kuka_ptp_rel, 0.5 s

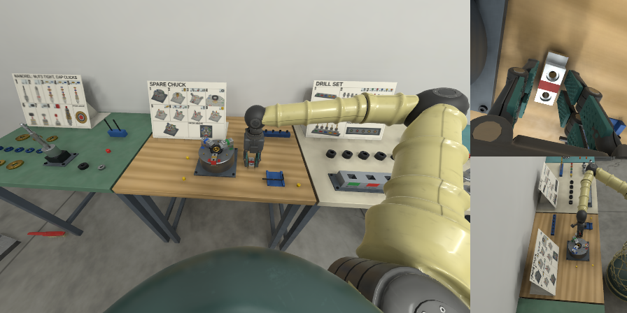R joints 109 57 67 125 -85 -79 83, 599 -227 891, 0 0 -100, -31 -95 0, 38. Torso joints 575. Base. Head -15 45. Camera 129 -22 1426, 68 -18 -71, -26 -97 0

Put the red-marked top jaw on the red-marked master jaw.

PTP_REL {A1 0.01, A2 0.02, A3 -0.18, A4 0.32, A5 -0.61, A6 0.26, A7 0.36}
GRIP(11.5)
